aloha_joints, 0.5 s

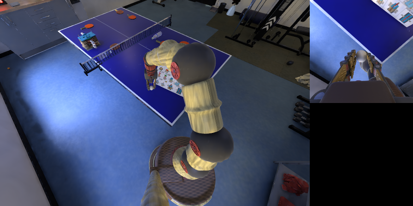R joints -18 14 28 85 0 51 19, 594 190 343, 0 1 -100, -1 -100 -1, 36. Torso joints 324. Base. Head -3 60. Camera 44 189 1038, 49 -3 -87, -5 -100 0
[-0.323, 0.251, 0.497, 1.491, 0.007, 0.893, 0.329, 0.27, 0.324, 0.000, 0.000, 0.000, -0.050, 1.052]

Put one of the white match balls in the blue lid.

[-0.328, 0.255, 0.496, 1.488, 0.004, 0.894, 0.335, 0.26, 0.324, 0.013, 0.044, -0.018, -0.050, 1.052]
